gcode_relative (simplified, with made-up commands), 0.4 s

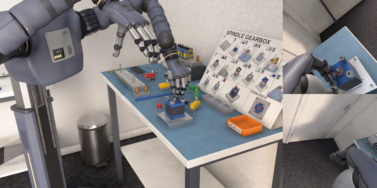R 559 -183 383, 0 0 -100, 100 0 0, 96, tips 15 -12 123, 21 106 124, 4 106 125, -13 107 122, -28 104 102. L 494 227 113, -1 1 -100, -82 57 1, 16, tips 15 -31 124, 24 -62 126, 6 -63 125, -10 -41 65, -21 -39 59. Base. Camera 939 -806 575, -47 80 -38, 87 49 -5

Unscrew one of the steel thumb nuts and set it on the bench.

T2 G91 G1 X1.2 Y0.6 Z0.4 A-0.1 B0.1 C-22.9 S16.2
